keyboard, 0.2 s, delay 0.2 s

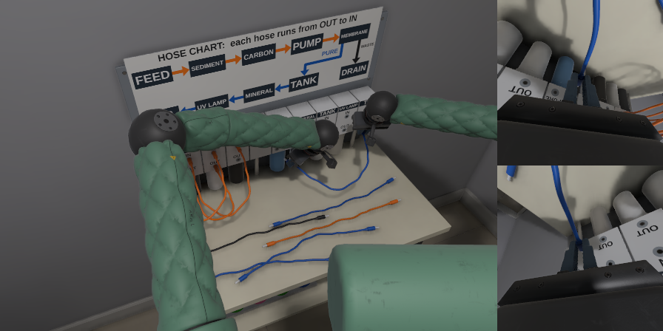R 367 867 1013, 0 87 50, -100 1 0, 11. L 120 910 911, -35 87 36, -71 0 -70, 11. Camera 1827, -2 71 70, 100 3 0

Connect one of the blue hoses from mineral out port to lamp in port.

R> a11 r10 w2 q6 x11 L> d20 r3 w17 e8 x11
